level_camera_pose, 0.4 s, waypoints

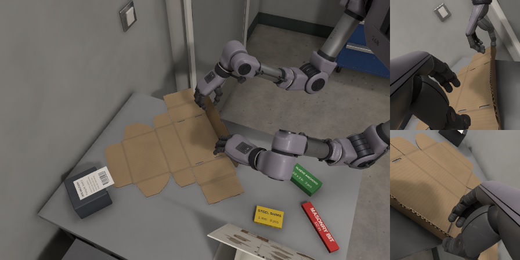R 8 939 868, 0 100 0, -93 0 -37, 26, tips 15 26 124, 22 68 125, 5 67 125, -13 68 122, -33 69 110. L 73 901 618, -29 91 31, 63 42 -66, 48, tips 15 -15 124, 23 -79 126, 5 -78 126, -14 -79 122, -35 -79 110. Base. Camera 1012, -4 78 62, 100 5 0
R502735467500600500407500463026t500500500i500500500m500500500r500500500l500500500 L518725405471591531563542434048t500500500i500500500m500500500r500500500l500500500 B500500500

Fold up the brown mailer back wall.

R505725478495600498407495463022t500499500i499494500m500495500r501494500l501493500 Lr500499500
